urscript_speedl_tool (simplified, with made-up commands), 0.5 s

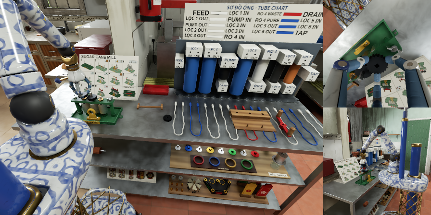R -449 494 800, 1 100 0, -27 0 96, 44, tips 0 -30 146, 25 15 146, -26 15 146. Base. Camera 649, 0 59 80, 100 0 0

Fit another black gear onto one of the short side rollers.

speedl(in_tool([0.000, 0.001, 0.023, 0.01, 0.02, 0.00]), a=5)
rq_move(203)
set_thumb([0.000, 0.000, 0.000])
set_index([0.000, 0.000, 0.000])
set_middle([0.000, 0.000, 0.000])
set_base([0.000, 0.000, 0.000])
